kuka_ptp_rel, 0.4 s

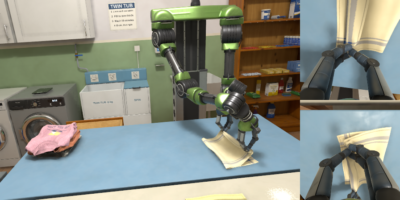R joints -21 37 61 39 -84 105, 649 68 920, 5 3 -100, 9 -100 -3, 0, tips 0 -7 146, 12 5 147, -12 2 147. L joints -17 -1 115 35 -96 122, 432 50 916, 0 2 -100, 9 -100 -2, 0, tips 0 5 146, 12 -3 147, -12 -4 146. Torso joints 668. Base. Camera 1482 -430 1458, -95 7 -31, 9 99 -6

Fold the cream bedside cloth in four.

R: PTP_REL {A1 1.62, A2 -0.45, A3 5.93, A4 0.25, A5 -5.25, A6 2.24}
R: GRIP(0.4)
L: PTP_REL {A1 -2.54, A2 2.47, A3 2.11, A4 -0.99, A5 -2.71, A6 4.30}
L: GRIP(0.5)
